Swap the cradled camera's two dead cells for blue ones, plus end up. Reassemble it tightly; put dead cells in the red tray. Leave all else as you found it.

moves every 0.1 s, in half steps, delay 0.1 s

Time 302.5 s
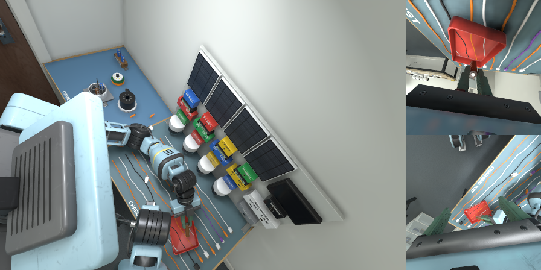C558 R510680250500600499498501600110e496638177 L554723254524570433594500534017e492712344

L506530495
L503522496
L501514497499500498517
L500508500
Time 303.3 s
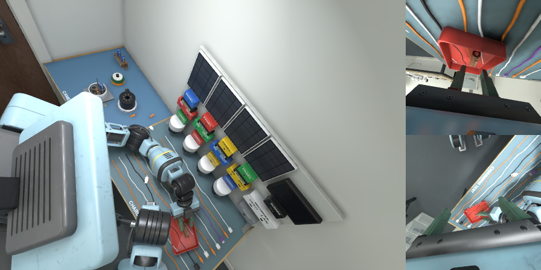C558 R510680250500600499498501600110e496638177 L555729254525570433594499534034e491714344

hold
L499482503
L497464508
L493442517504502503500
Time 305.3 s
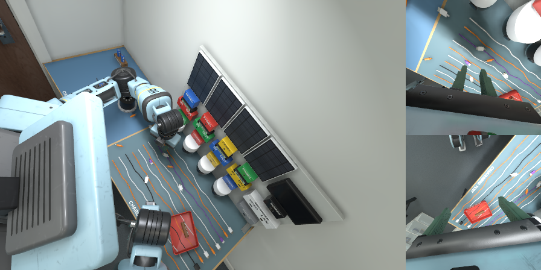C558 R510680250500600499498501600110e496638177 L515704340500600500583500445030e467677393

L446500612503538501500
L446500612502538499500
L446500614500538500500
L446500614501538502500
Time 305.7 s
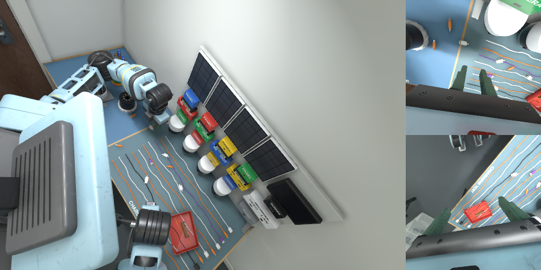C558 R510680250500600499498501600110e496638177 L503704365500600500564499423030e442675404

L446502614503538501500
L446500614503538501500
L446500612502538499500
L446500612500538500500e416484499
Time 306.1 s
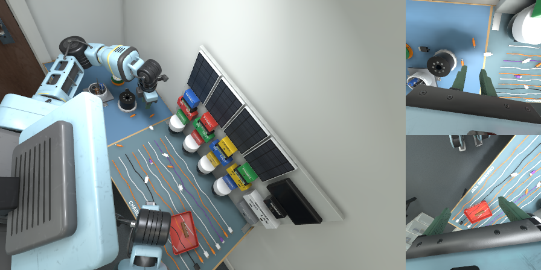C558 R510680250500600499498501600110e496638177 L492704389500600500540500408030e419670407

L446500614501538502500e427494495
L446500614503538501500
L446502612503540501500
L446502612503540501500
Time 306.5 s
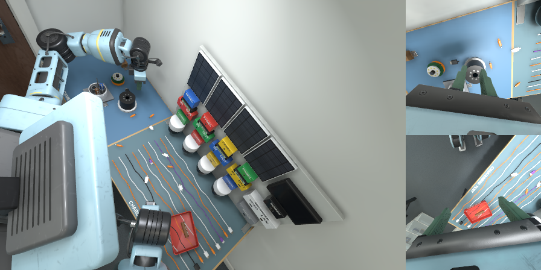C558 R510680250500600499498501600110e496638177 L480704414500600500512500401030e405668406

L446500612501538502500
L447500611501538502500
L448500613503538501500e492502497
L446500614502538499500e505504502
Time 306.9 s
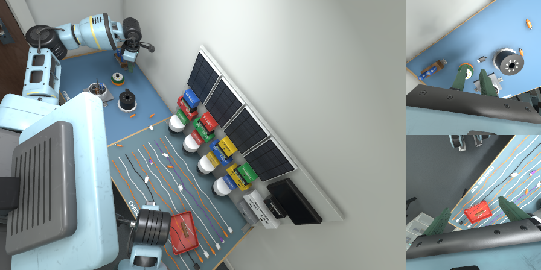C558 R510680250500600499498501600110e496638177 L468704439500600500484500401030e401666405

L447502611500538500500e518504504
L450504607501538502500e533506507
L454510598503536501500
L466532574503526501500
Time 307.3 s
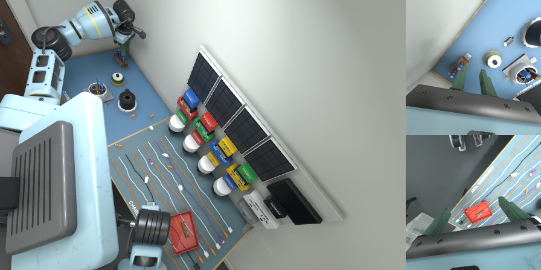C558 R510680250500600499498501600110e496638177 L457706462500600499458500409030e407667406

L478548550503516501500
L492546524501510502500
L499532507
L503516501
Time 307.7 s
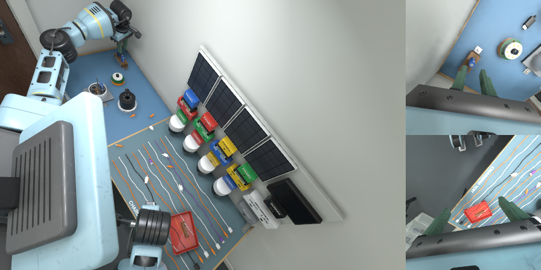C558 R510680250500600499498501600110e496638177 L454715469500600500451500413030e410668406

hold
hold
L500500500
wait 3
L500514504
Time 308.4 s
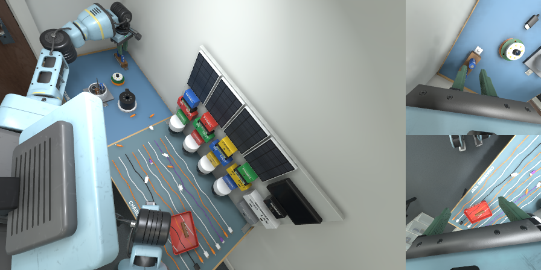C558 R510680250500600499498501600110e496638177 L454715469500600500451500413030e410668406

L499528507
L498536505
L499536503
L500528500
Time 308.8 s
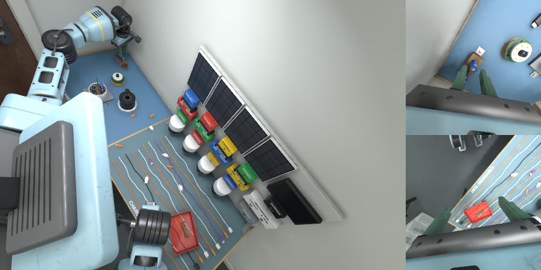C558 R510680250500600499498501600110e496638177 L454722470500600500451500413030e410669407

L500520500
L500510500
hold
L500500500
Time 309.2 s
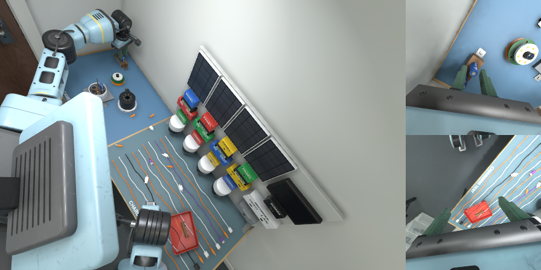C558 R510680250500600499498501600110e496638177 L454725470500600500451500413030e410669407

L500500500500500500477
hold
hold
hold
hold
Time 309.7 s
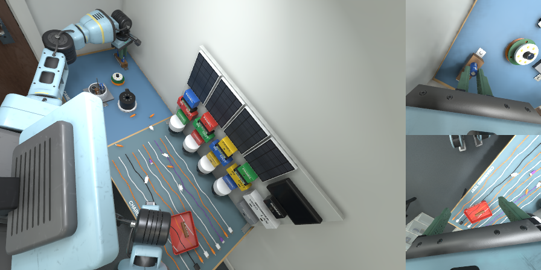C558 R510680250500600499498501600110e496638177 L454725470500600500451500413017e410669407

hold
L500488500
L500474500
L500466500
L499458498
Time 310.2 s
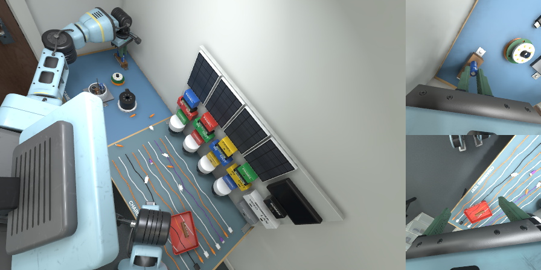C558 R510680250500600499498501600110e496638177 L454720470500600500451500413017e410669407

L499436498e507500501
L498416496500502500500e511502499
L495412482500512500500
L487422466500524500500
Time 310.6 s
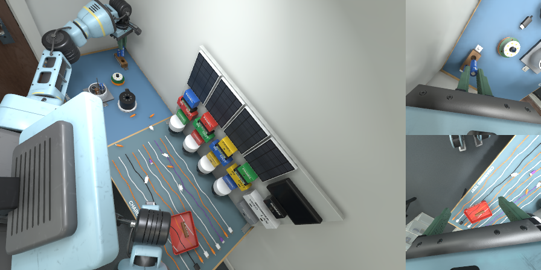C558 R510680250499600499498501600110e496639177 L453704469500600500447500415017e411668407

L477446442500540500500e432474486
L468472422500554500500e400462473
L462488405500566500500e388446459
L460494392498574501500e391442446
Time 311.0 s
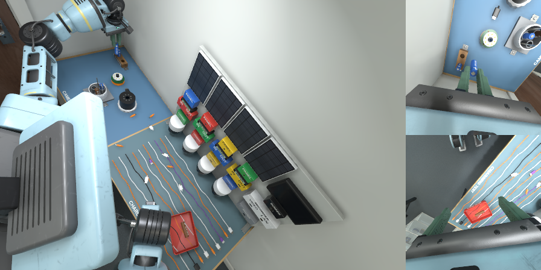C558 R510680250500600499498501600110e496639177 L446696453500600502419501441017e392660401

L458494384498578501500e401460444
L455494384496578502500e411486445
L457494387496576502500e421504449
L459496391498574501500e429514451
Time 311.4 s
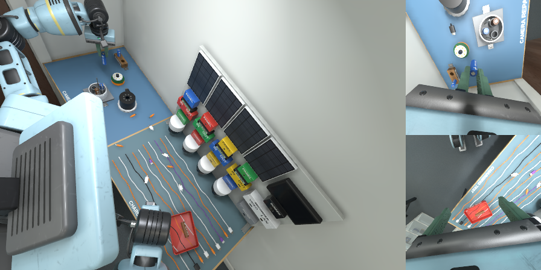C558 R510680250499600499498501600110e496639177 L437694428500600501400500495017e372655389

L464502406498566501500
L469512424496554502500
L480534449496534500500
L491556473497518499500
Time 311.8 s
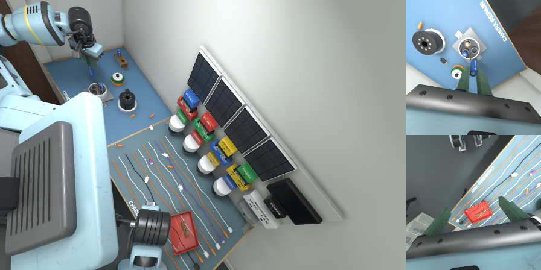C558 R510680250500600499498501600110e496638177 L430698412500600500406500534017e361659381

L497566490
L499566498500502500500e494522497
L500552500e495522498
L500536500
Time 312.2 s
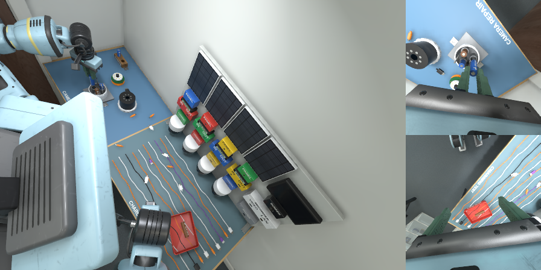C558 R510680250499600499498501600110e496639177 L430711410500600500407500537017e359664380

L500520500
hold
hold
hold
hold
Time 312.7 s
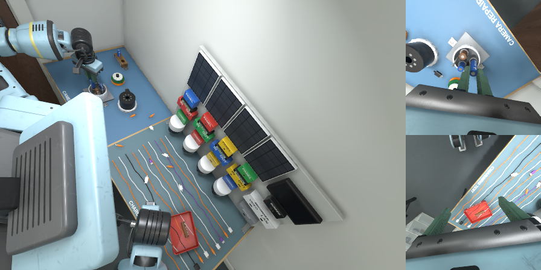C558 R510680250500600499498501600110e496639177 L430714410500600500407500537017e359664380

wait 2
L501500502
L500502504
L501506506
L502510504
L500510500
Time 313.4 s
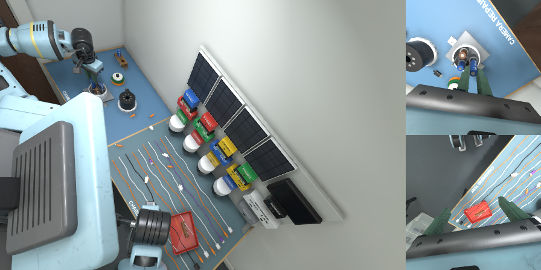C558 R510680250500600499498501600110e496639177 L430715411500600500407500537017e359665380

L500500500
hold
hold
hold
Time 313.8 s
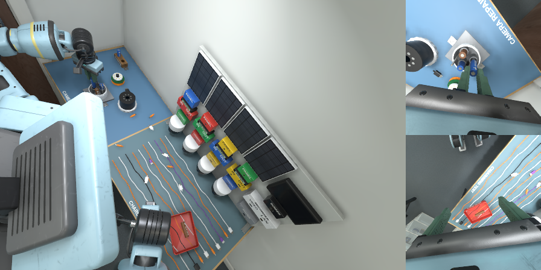C558 R510680250500600499498501600110e496639177 L430715411500600500407500537017e359664380

hold
hold
L500498500
L500496500
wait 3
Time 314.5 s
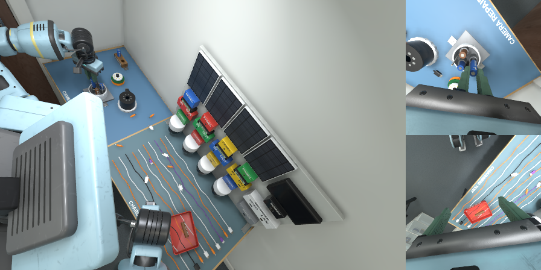C558 R510680250500600499498501600110e496639177 L430714411500600500407500537017e359664380

L501500497
L500502496
L500502496
L500504496
L500506496
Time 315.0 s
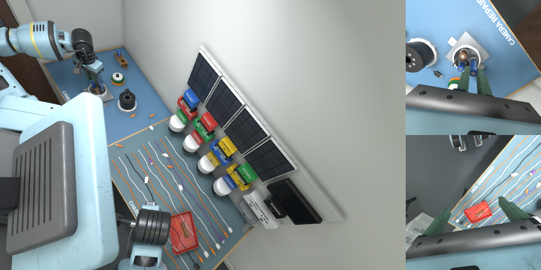C558 R510680250500600499498501600110e496639177 L430715410500600500407500537017e359664380

L499508498
L500510500
L500510500
L500510500
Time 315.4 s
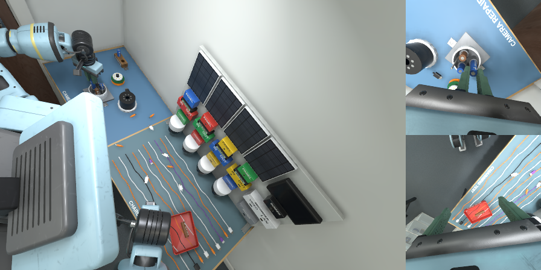C558 R510680250500600499498501600110e496639177 L430717410500600500407500537017e359665380

L500510500
L500510500
L500510500
L500510500
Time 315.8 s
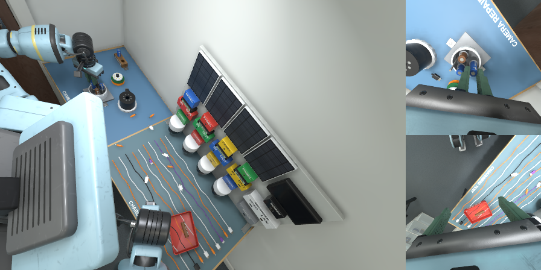C558 R510680250500600499498501600110e496639177 L430719410500600500407500537017e359665380

L500510500
L500510500
L500510500
L500510500
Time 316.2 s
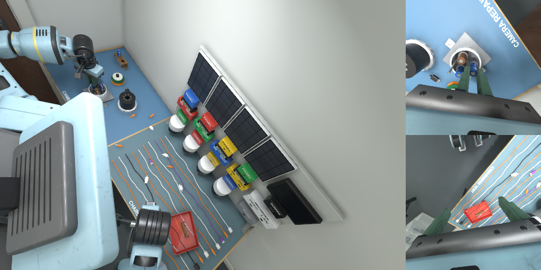C558 R510680250500600499498501600110e496639177 L430721410500600500407500537017e359665380

L500510500
L500508500
hold
hold
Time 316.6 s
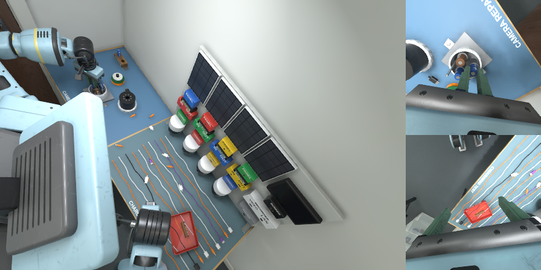C558 R510680250500600499498501600110e496639177 L430723410500600500407500537017e359666380

hold
L500500500500500500510
hold
hold
hold
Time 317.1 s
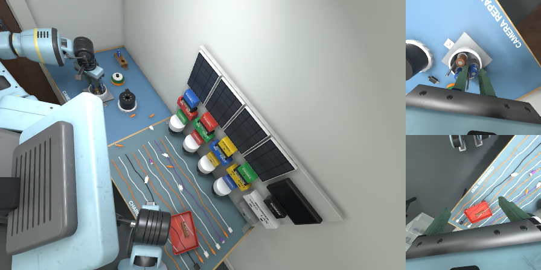C558 R510680250500600499498501600110e496639177 L430723410500600500407500537027e359666380

hold
hold
hold
hold
hold
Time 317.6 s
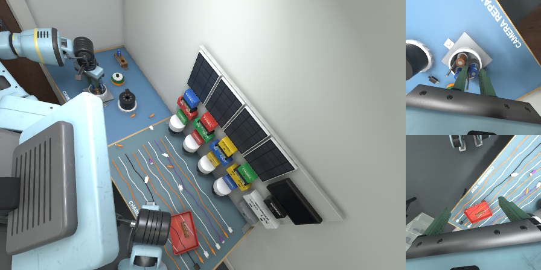C558 R510680250500600499498501600110e496639177 L430723410500600500407500537027e359666380

hold
L500482500e500502500
L500462500e500498500
L501440497500494500500e503490501
L501430497500482500500
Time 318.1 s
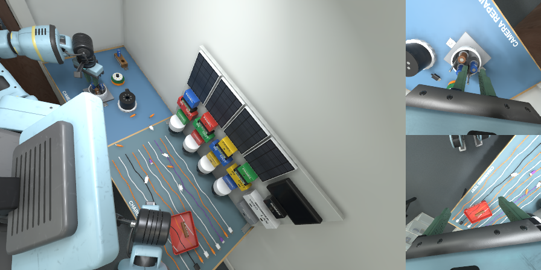C558 R510680250500600499498501600110e496638177 L430715410500600500406500535027e359665380

L503446494500452500500
L507472492500424500500
L511494490499406498500e504478500
L510504488499396498500e504480498
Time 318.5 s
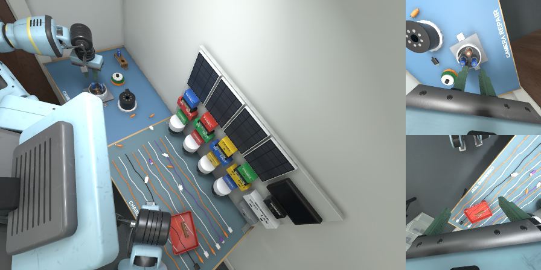C558 R510680250500600499498501600110e496638177 L431708408500600500401500485027e360659379

L510506488499394498500e503476496
L510504488499394498500e505476497
L510506488499392498500e505474497
L510506488499394498500e507474496
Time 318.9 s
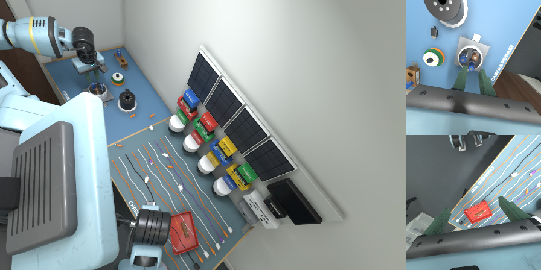C558 R510680250500600499498501600110e496638177 L433709406500600500443500418027e361654379

L511506490501398497500e507474496
L511504490501408497500e507476496
L507504492499432498500e505482497
L502504495500458500500e504490500
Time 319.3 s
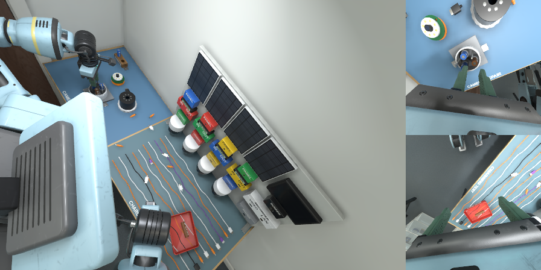C558 R510680250500600499498501600110e496639177 L435710403500600500505500400027e363648378

L501502497500480500500
L500500500
hold
hold
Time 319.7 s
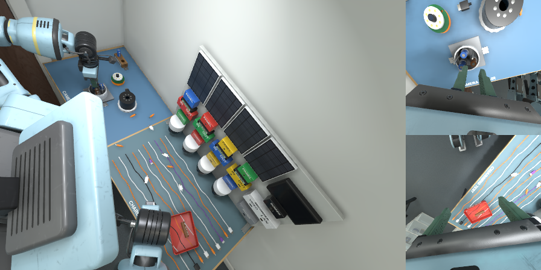C558 R510680250500600499498501600110e496638177 L435710403500600500514500401027e363648378

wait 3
L500512500
L500524500
L500538500
L500546500
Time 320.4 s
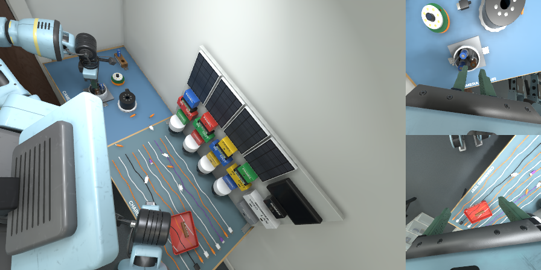C558 R510680250500600499498501600110e496638177 L435714403500600500514500401027e363649379

L500542500
L500532500
L500522500
L500516500
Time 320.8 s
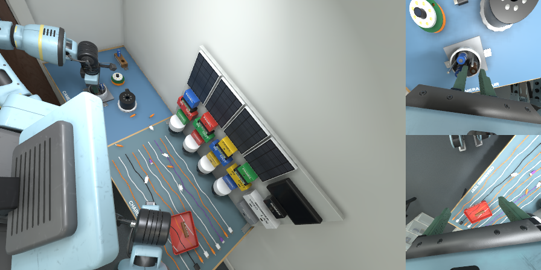C558 R510680250500600499498501600110e496638177 L435722403500600500514500401027e364650380

L500510500
hold
hold
L500498500500500500480
hold
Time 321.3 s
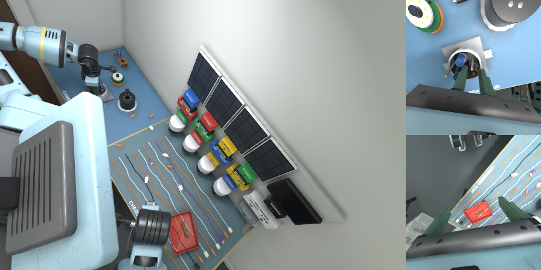C558 R510680250500600499498501600110e496638177 L435724403500600500514500401027e364650380

hold
hold
hold
hold
L500486500e496504497
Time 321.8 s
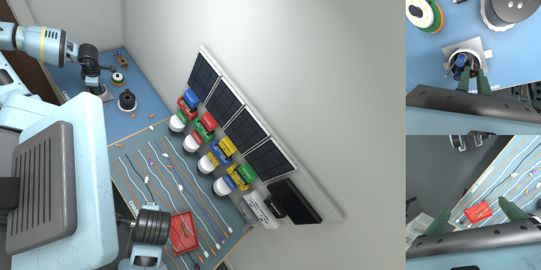C558 R510680250500600499498501600110e496638177 L435724403500600500514500401017e364650380

L500468500e495500494
L500452500e495492491
L500440500e497486490
L502420499e495502496
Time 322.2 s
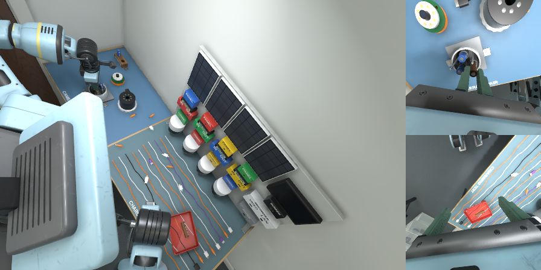C558 R510680250500600499498501600110e496639177 L435714403500600500514500401017e363649379

L504408495499504498500e496514502
L519424484499516494500e501512506
L535450468500530491500e507512514
L558482447499548485500
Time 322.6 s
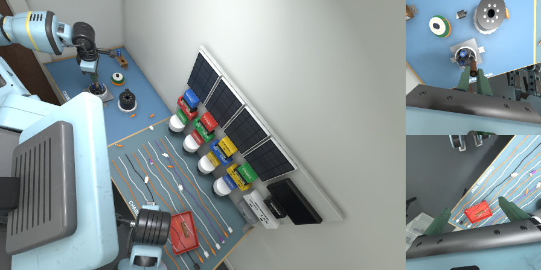C558 R510680250500600499498501600110e496638177 L439698400504600500502500400017e363651380

L577504431498562479500
L586514419494568476500
L589516411490566476500
L590516404488562477500
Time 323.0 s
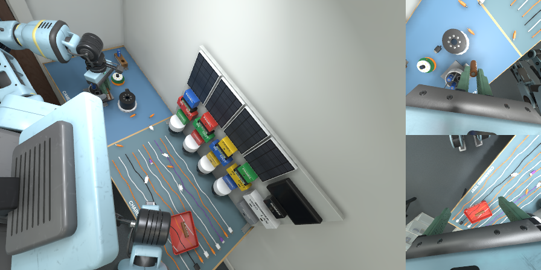C558 R510680250500600499498501600110e496638177 L457700382519598490455500411017e370658389

L588516400487556480500
L586516397486550482500
L583516396485544485500
L581514395485536488500
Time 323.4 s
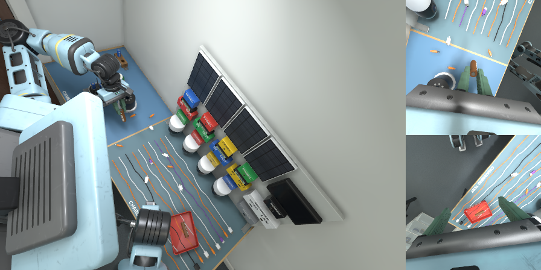C558 R510680250500600499498501600110e496638177 L475703360524593472424501435017e390663401

L578514394484532490500
L577514392484526490500
L578514394486522491500
L575514393486516491500
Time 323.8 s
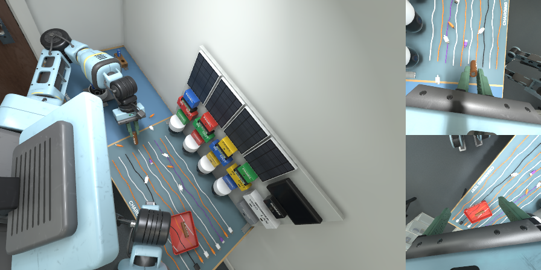C558 R510680250500600499498501600110e496638177 L492706337523588457412500452017e419670407

L575514393487512493500
L572516392487510493500e636546474
L572514392487510493500e627540463
L573514394488510495500e622538452
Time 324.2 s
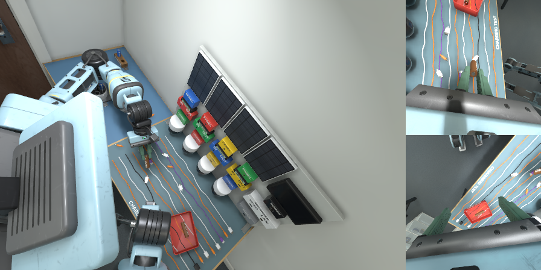C558 R510680250500600499498501600110e496638177 L508709314522582448408500461017e449680402

L573514394488510495500
L573514394488508495500
L573516394487508496500
L573516394487510496500
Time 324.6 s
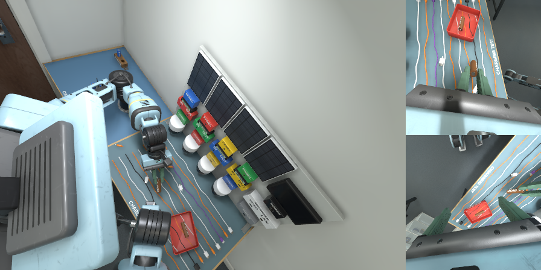C558 R510680250500600499498501600110e496638177 L523712290520576439405500468017e472689388

L572516395488510495500e579524418
L573514397489508497500
L572514400489508497500
L562514411489508497500
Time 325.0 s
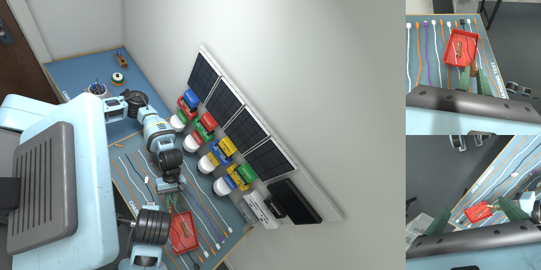C558 R510680250500600499498501600110e496639177 L538715267517570431403500477017e488694368

L551512428490506498500
L536508452495502498500
L524506472496500497500
L512502489
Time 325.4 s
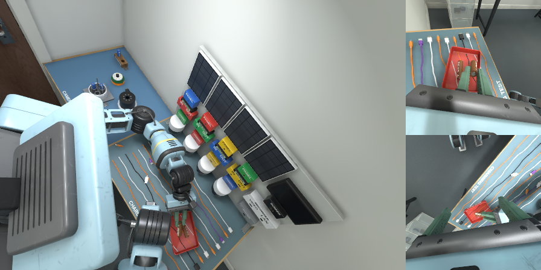C558 R510680250500600499498501600110e496639177 L546717255515566427402500480017e494696357

hold
L501500502500500500500
hold
L500502500
L504512498
